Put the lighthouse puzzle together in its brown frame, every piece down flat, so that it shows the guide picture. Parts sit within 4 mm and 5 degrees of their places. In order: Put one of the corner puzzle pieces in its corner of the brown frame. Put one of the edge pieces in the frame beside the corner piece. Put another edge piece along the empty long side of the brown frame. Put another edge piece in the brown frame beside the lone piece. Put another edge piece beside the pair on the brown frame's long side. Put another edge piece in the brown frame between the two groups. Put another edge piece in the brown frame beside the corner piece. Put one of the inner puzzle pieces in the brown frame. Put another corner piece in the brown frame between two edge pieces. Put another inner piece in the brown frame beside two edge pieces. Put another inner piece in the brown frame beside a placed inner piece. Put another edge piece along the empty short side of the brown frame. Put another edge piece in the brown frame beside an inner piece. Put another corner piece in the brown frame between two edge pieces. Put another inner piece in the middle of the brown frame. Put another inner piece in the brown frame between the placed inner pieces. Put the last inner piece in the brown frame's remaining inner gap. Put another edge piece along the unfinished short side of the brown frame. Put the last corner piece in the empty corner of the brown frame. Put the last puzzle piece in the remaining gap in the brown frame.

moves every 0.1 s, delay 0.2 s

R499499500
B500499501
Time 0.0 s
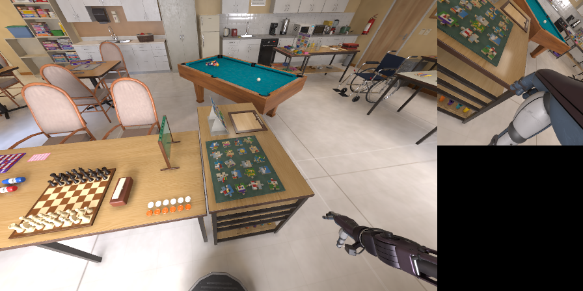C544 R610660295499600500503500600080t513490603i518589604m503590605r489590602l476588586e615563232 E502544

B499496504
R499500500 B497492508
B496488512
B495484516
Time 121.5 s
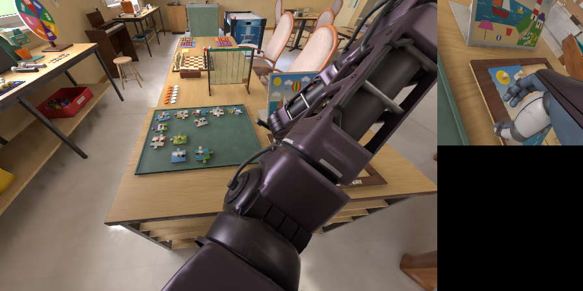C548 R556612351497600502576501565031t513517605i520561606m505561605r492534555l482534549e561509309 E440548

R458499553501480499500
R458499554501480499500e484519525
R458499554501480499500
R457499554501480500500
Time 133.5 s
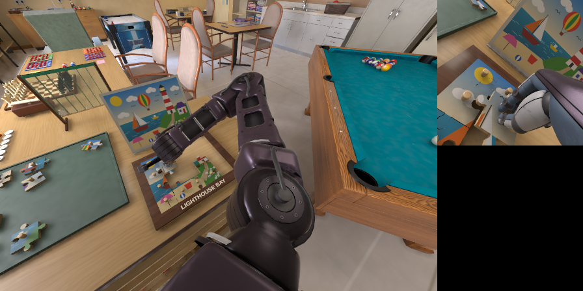C548 R449615330496600500446498584003t512529605i520542606m505549605r492534551l482534546e519551344 E440548

R500505499
R500505498
R499504499
R499503499
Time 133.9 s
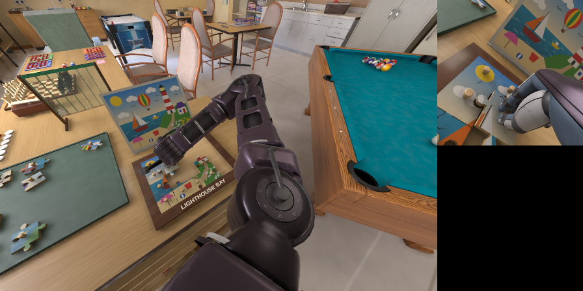C548 R449617330494600500447497585003t512529605i520542606m505549605r492534551l482534546e519553344 E440548

R500503499
R500504499
R500505499500499500500
hold
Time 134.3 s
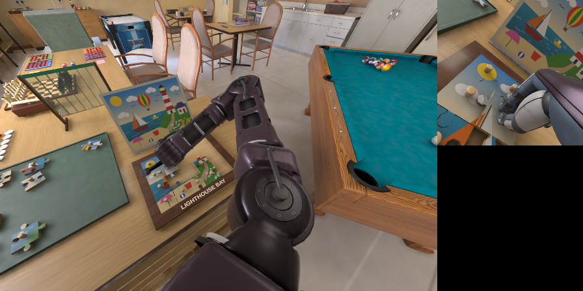C548 R449619329494600501447497585003t512529605i520542605m505548605r492534551l482534546e518553344 E440548

hold
R500500499
hold
hold
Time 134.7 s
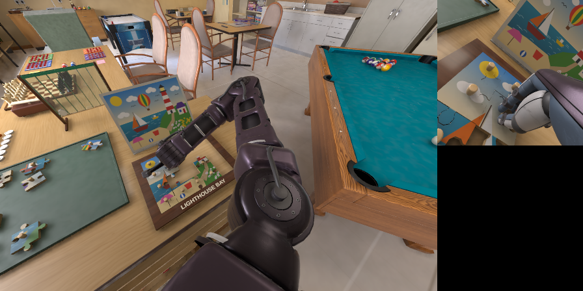C548 R449620329494600500446497584003t512529605i520542606m505549605r492534551l482534546e518554344 E440548

Rt500503499m500498499
R500499499t500501500i500501500m500499500
Rt500498500i500502501m500502500
Rt500496500i500506501m500504500
R499499500t500491500i500512501m500509500r500500501l500500501
R499497499t500488500i500519500m500513500r500500502l500499502
R500491499t500492500m500508500r500500503
R500486499i500508499r500500502l501499502
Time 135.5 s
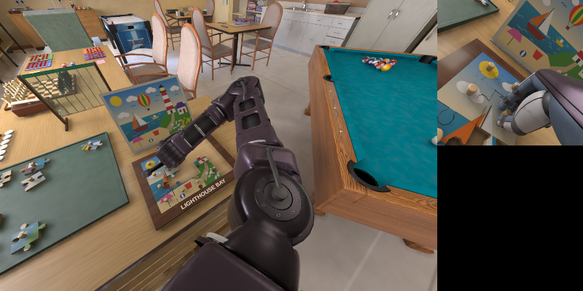C548 R449620329494600500446497584012t512525605i519547606m505553605r492534551l482534546e518554344 E440548

R500481499r500500502l501499502
R500478499l500500501
R500479499r500500501l500500501e505490499
R500482499r500500501e503488499
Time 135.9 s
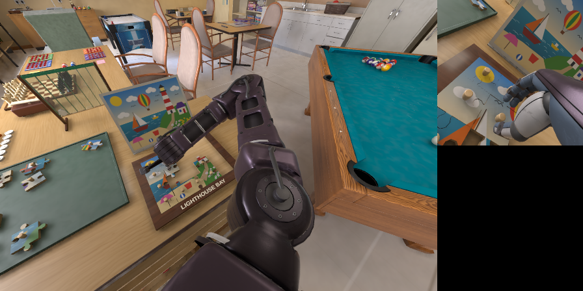C548 R449615329494600500446497584031t512517605i519561605m505562606r492534554l482533549e520552344 E440548

R499488499l500500501
hold
hold
hold
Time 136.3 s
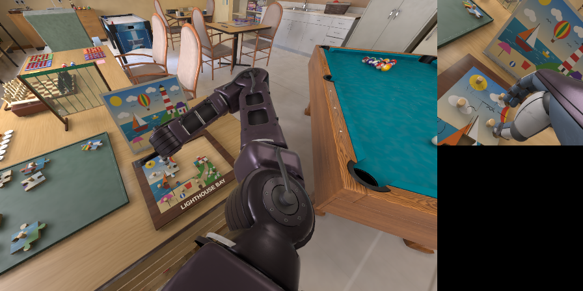C548 R449607329494600500446497584032t512517605i519561605m505562606r492534555l482533550e521548344 E440548

R500500499 B502503501
B507512505
B513524510
B519536515
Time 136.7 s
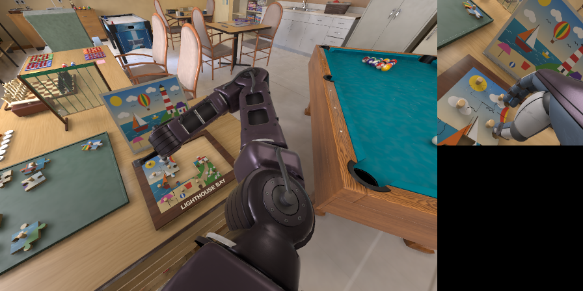C548 R449607329494600500446497584032t512517605i519561605m505562606r492534555l482533550e520548343 E440548

B524546520
B528552522
B529553522
B527551522
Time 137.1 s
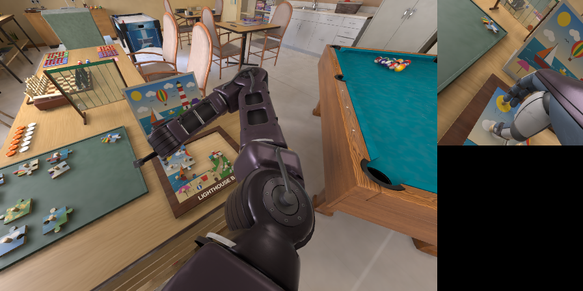C548 R448607329494600500446497584032t512517605i519561605m505562606r492534555l482533550e520548343 E440548

B524545520
B520538516
B515527511
B508514506
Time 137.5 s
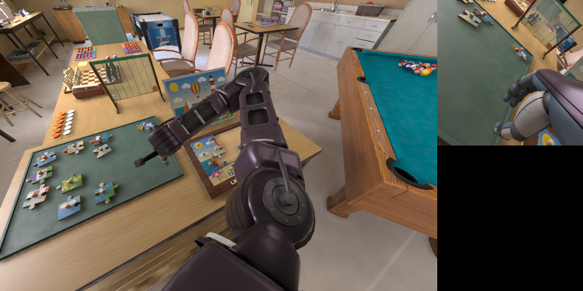C548 R449607330495600500446497584032t512517605i519561605m505562606r492534555l482533550e522548344 E440548

B504506503
B508511505
B516523511
B524534516
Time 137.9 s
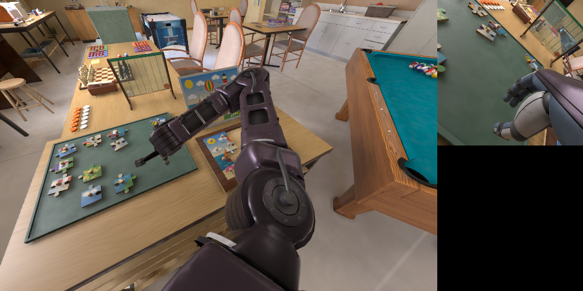C548 R449607330494600500446497584032t512517605i519561605m505562606r492534555l482533550e522548344 E440548

B530542520
B534547522
B535549522
B533547521
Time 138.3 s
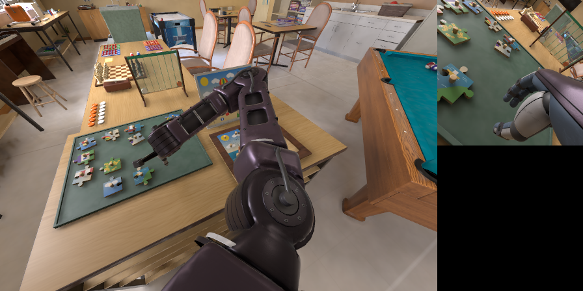C548 R449607329494600501446496584032t512517605i519561605m505562606r492534555l482533550e520548344 E440548

B529542519
B524534516
B518525512
B509512506
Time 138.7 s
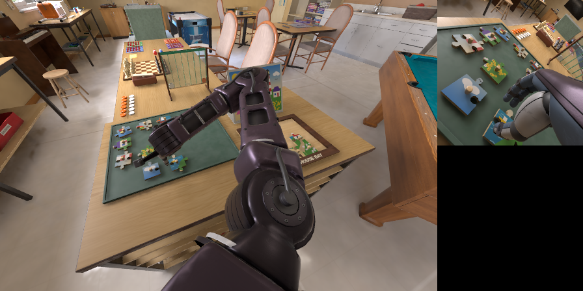C548 R449607330495600500446497584032t512517605i519561605m505562606r492534555l482533550e522548344 E440548

hold
hold
R493500503500498500500 B500500500
R480502506500495499500
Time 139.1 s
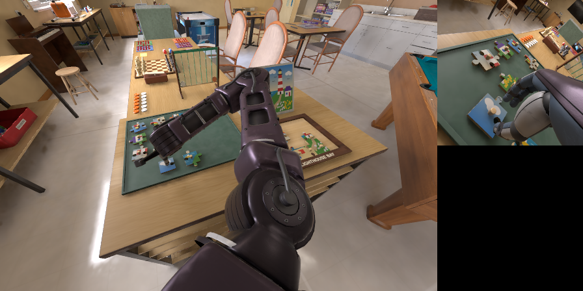C548 R450607330495600501446497584032t512517605i519561605m505562606r492534555l482533550e522548344 E440548

R464504512501492498500
R454505518501489498500
R447506522500487498500e463496498
R445506523500486499500e461496496
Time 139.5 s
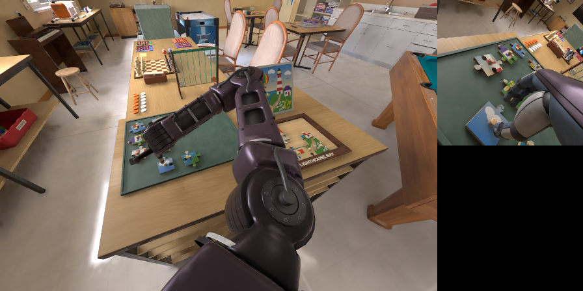C548 R442608333496600500441497581032t512517605i519561605m505562606r492534555l482533550e516548344 E440548

R448505521501487499500e464498495
R455504518501488499500e468501494
R467503513500491500500e475500494
R479502508500495501500e484502496
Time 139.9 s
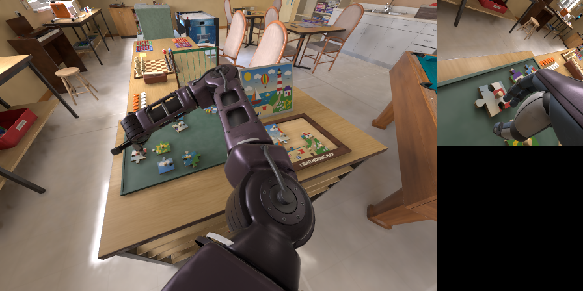C548 R420611342499600500427500568032t512517605i519561605m505562606r492534555l482533550e500546342 E440548

R491500504501498501500
hold
R500499499
R500499499500500500500
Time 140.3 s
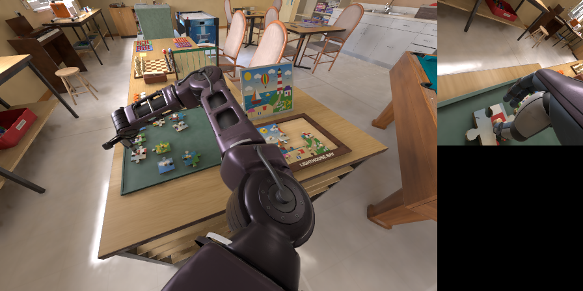C548 R410612346500600500421500562032t512517605i519561605m505562606r492534555l482533550e493547341 E440548

hold
hold
R504505500t500507500i501495500m501495500
R508512502
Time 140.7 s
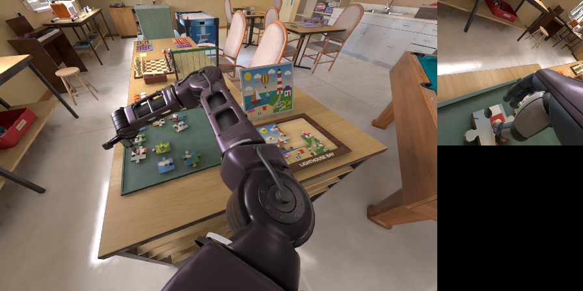C548 R410612346500600500421500562032t512517605i519561605m505562606r492534555l482533550e493547341 E440548

R508516502t500507500i500495500m500494500
R506516501t500506500i500495500m500494500
R503513500t500506500i500495500m500494500
R501509500t500506500i500495500m500494500
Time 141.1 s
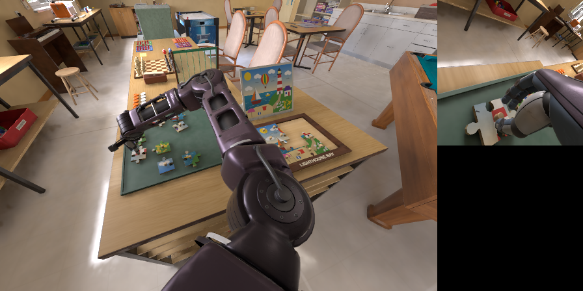C548 R412616347500600500421500561020t512523605i520556605m506557606r492534555l482533550e494549341 E440548

R500504499t500506500i500494500m500494500
Rt500506500i500494500m500494500
Rt500502499i500494499m500499499
Rt501506498i499498499m500497498
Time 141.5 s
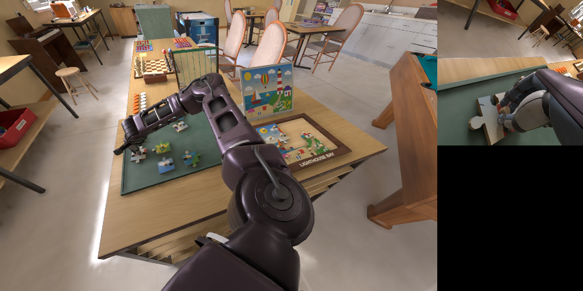C548 R413621348500600500421500562007t512530605i520550606m505549606r492534555l482533550e494551341 E440548

Rt501508497r500500498l500500498
hold
Rt501506498r500500497l501500498
Ri499497499l501501498
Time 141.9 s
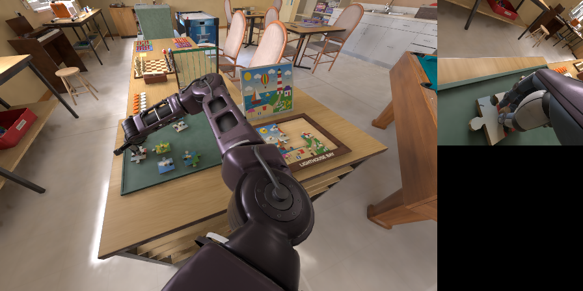C548 R413621347500600500421500562005t512531605i520549606m506548605r492534555l482533550e494551341 E440548

hold
R501499499
hold
hold
Rr500501499
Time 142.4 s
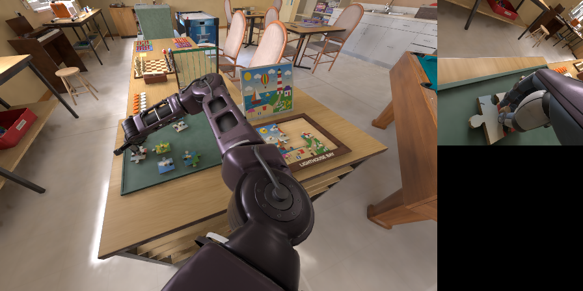C548 R413621347500600500421500562005t513531605i520549606m506548605r492534552l483534547e494551341 E440548

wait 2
R500493499
R502486499
R510480500500502500500
R521477503500504500500e521488504
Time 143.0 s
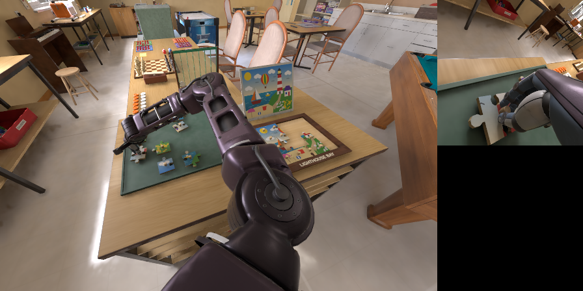C548 R413619347500600500421500562005t513531605i520549606m506548605r492535551l483534547e494551341 E440548

R539481507500508500500e537490506
R554487510500512499500e550497506
R564492512500514499500e559502503
R567495512500515500500e561506498
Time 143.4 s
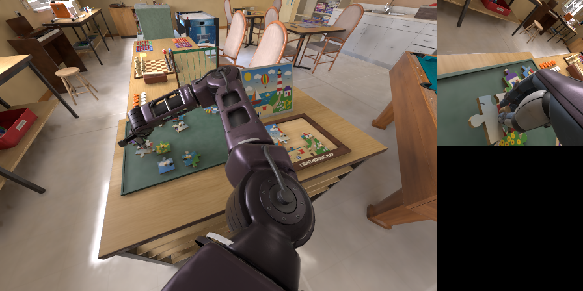C548 R424612350500600500427500568005t513531605i520549606m506548605r492535551l483534547e504547343 E440548

R568497512500515500500
R568498512500515499500
R567499512500515499500
R567499513500515499500
